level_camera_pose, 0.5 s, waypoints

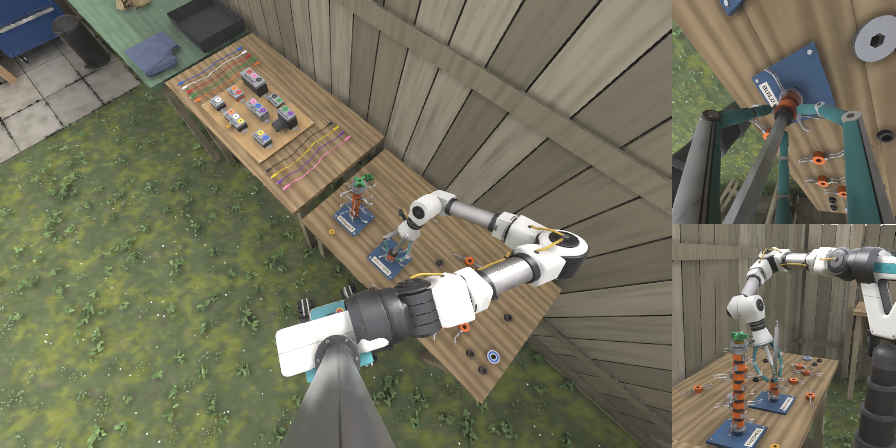R 243 1054 279, -18 95 -26, 96 11 -25, 44, tips 0 -28 199, 25 14 200, -25 14 199. Base. Camera 1163, 0 93 36, 100 1 0
R561763320482595474596511475044t500500500i500500500m500500500 B500500500

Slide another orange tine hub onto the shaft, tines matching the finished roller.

R564761322482595474596511475047t500497500i502501500m498502500
